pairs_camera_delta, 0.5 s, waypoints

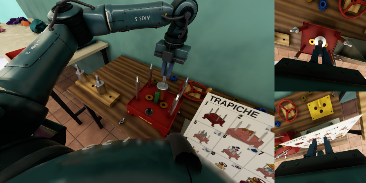R 425 57 202, 15 52 84, 77 47 -43, 24. L 122 -78 430, 0 67 74, 83 41 -37, 12. Base. Head 19 47. Camera 533, 0 -68 -74

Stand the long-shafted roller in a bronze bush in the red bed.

R: position x=+0 y=+1 z=-1 | L: position x=+1 y=+2 z=+2 rotation rx=-0.2 ry=-0.4 rz=-0.3 grip=+14 | base forward=+0 left=+0 turn_left=+0.0
